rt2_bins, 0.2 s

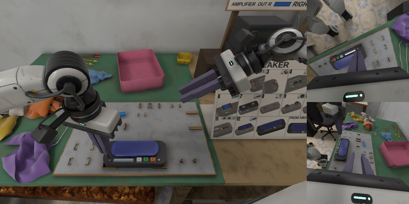R 440 -232 213, 31 71 -63, 93 -37 4, 26. L 391 37 123, 0 0 -100, 59 81 0, 2. Base. Head -19 45. Camera 147 -27 525, 67 -23 -71, -33 -94 0

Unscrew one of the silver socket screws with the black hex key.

0 128 128 128 128 128 128 203 127 128 127 128 128 47 255 128 128 128 128 128
